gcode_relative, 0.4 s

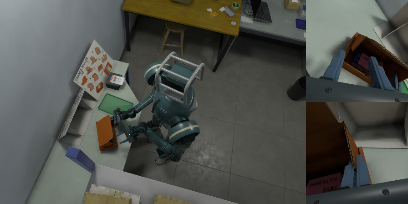R 462 -173 89, 95 -14 -26, -16 -99 -4, 2. L 403 31 183, 78 -8 -62, 15 -94 31, 46. Base. Camera 408 484 1671, -20 -39 -90, -94 34 5

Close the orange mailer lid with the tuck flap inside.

T1 G91 G1 X0.0 Y0.0 Z0.0 A0.0 B0.0 C0.0 S0.0
T2 G91 G1 X12.2 Y-30.1 Z63.5 A-18.7 B12.3 C18.5 S45.6
